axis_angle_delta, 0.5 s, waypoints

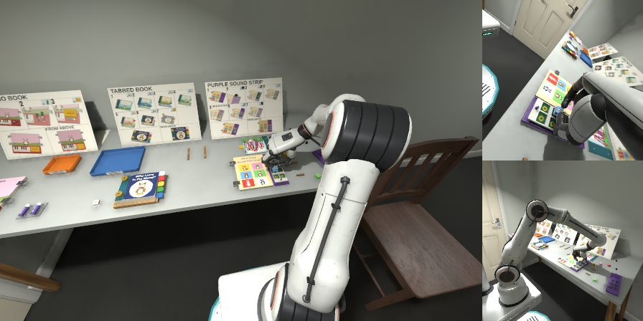R 549 -115 41, 8 9 -99, 11 99 9, 4, tips 25 48 154, 25 83 157, 9 63 89, -14 61 80, -32 60 72. Base. Camera 22 140 639, 70 -13 -70, -19 -98 0

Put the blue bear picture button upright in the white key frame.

position: 0.3 0.2 -0.3; rotation: -0.66 0.74 0.14 7.2; gripper: 0.0; thumb: 0.1 0.8 -0.3; index: 0.2 -0.7 -0.4; middle: 0.0 0.0 0.0; ring: 0.0 0.0 0.0; little: 0.1 0.0 0.0
base: 0.0 0.0 0.0
